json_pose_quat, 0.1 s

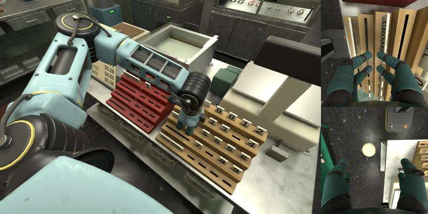R 375 -425 340, 0 0 -100, 0 100 0, 112, tips 19 -66 131, 19 66 131, -19 66 131, -19 -66 131. L 411 150 136, 20 1 -98, 98 1 20, 10, tips 19 13 131, 19 -13 131, -19 -13 131, -19 13 131. Base. Head 39 50. Camera 113 47 599, 50 40 -77, 63 -78 0
{"right": {"position": [0.375, -0.425, 0.340], "rotation": [0.001, 0.000, -1.000, 0.000], "gripper": 0.112, "thumb": [0.019, -0.066, 0.131], "index": [0.019, 0.066, 0.131], "middle": [-0.019, 0.066, 0.131], "ring": [-0.019, -0.066, 0.131]}, "left": {"position": [0.411, 0.150, 0.136], "rotation": [0.066, 0.701, 0.706, 0.073], "gripper": 0.010, "thumb": [0.019, 0.013, 0.131], "index": [0.019, -0.013, 0.131], "middle": [-0.019, -0.013, 0.131], "ring": [-0.019, 0.013, 0.131]}, "base": [0.000, 0.000, 0.000], "head": [0.680, 0.874]}

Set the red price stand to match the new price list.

{"right": {"position": [0.375, -0.426, 0.340], "rotation": [0.001, 0.000, -1.000, -0.001]}, "left": {"position": [0.398, 0.088, 0.117], "rotation": [0.069, 0.704, 0.703, 0.072], "thumb": [0.019, 0.013, 0.132], "index": [0.019, -0.014, 0.131]}}
